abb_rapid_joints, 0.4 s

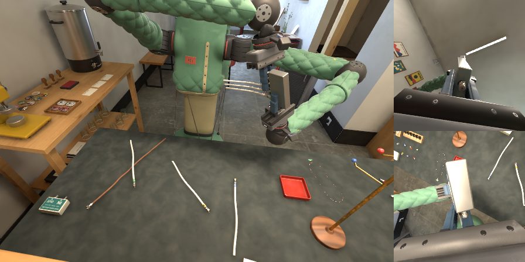R joints 121 7 -96 94 -66 67 48, 652 294 1130, 13 31 -94, 63 -76 -16, 11. L joints 92 68 -109 118 79 84 90, 685 324 1122, 19 -31 93, -59 72 36, 22. Torso joints 524. Camera 1231 133 1407, -75 -8 -65, -14 99 3
T_ROB_R: MoveAbsJ [121.4,6.7,-96.5,94.3,-65.8,67.0,48.2], vmax, fine, tool0;
T_ROB_R: g_MoveTo 10.7;
T_ROB_L: MoveAbsJ [92.1,68.4,-108.5,118.1,79.5,83.9,90.3], vmax, fine, tool0;
T_ROB_L: g_MoveTo 21.9;
Set_torso [523.6];

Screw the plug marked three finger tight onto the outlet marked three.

T_ROB_R: MoveAbsJ [119.2,7.6,-94.8,93.1,-63.1,67.0,46.3], vmax, fine, tool0;
T_ROB_R: g_MoveTo 0.4;
T_ROB_L: MoveAbsJ [92.1,68.4,-108.7,118.1,78.6,84.0,90.6], vmax, fine, tool0;
T_ROB_L: g_MoveTo 0.1;
